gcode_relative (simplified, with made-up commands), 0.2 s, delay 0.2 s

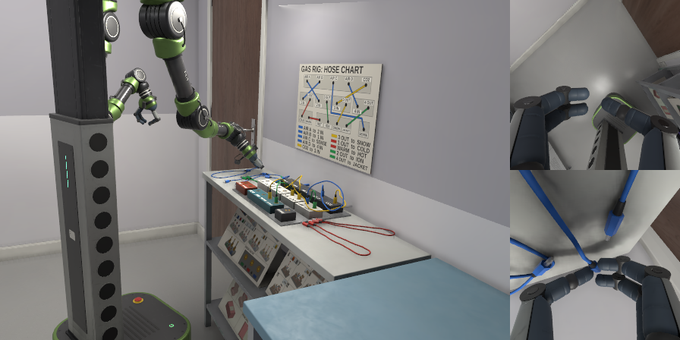R 697 -127 878, 71 -4 -71, 30 92 26, 3, tips 0 -11 130, 12 12 131, -12 7 129. L 359 341 1059, 11 31 -94, 48 -85 -23, 16, tips 0 17 130, 12 -16 131, -12 -16 131. Base. Camera -721 -1387 1334, 72 65 -24, 68 -73 3

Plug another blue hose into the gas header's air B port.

T1 G91 G1 X0.0 Y0.0 Z0.0 A0.0 B0.0 C0.0 S0.0
T2 G91 G1 X0.0 Y0.0 Z0.0 A0.0 B0.0 C0.0 S15.4
